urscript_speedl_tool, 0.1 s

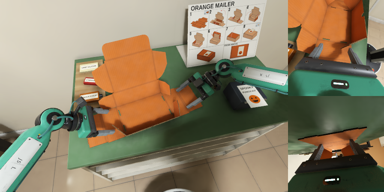R 185 595 393, -72 63 -28, 36 0 -93, 90. L -150 568 260, 71 65 28, 37 1 -93, 86. Base. Camera 612, -1 83 56, 100 1 0

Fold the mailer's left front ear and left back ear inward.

speedl(in_tool([0.000, 0.000, 0.000, 0.00, 0.00, 0.00]), a=5) # right
rq_move(46) # right
speedl(in_tool([-0.087, -0.137, -0.143, 0.00, 0.00, 0.00]), a=5) # left
rq_move(9) # left
set_base([0.000, 0.000, 0.00])
